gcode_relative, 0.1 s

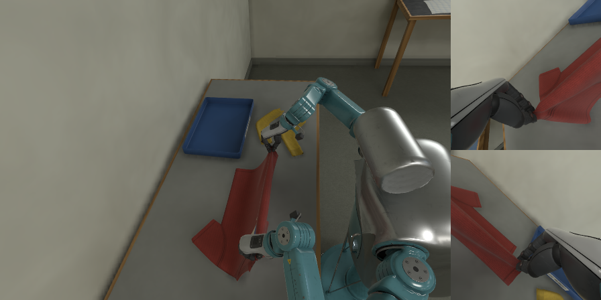R 487 -214 176, 0 0 -100, 100 0 0, 0, tips 16 38 125, 22 50 126, 3 46 123. L 483 227 175, 0 0 -100, -100 -1 0, 0, tips 16 -35 126, 22 -50 126, 7 -51 126. Base. Camera 403 530 962, 25 -65 -72, -97 -23 -12

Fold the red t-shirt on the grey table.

T1 G91 G1 X-1.8 Y-0.3 Z10.9
T2 G91 G1 X-1.6 Y0.5 Z11.7 A0.0 B0.0 C0.0 S0.0
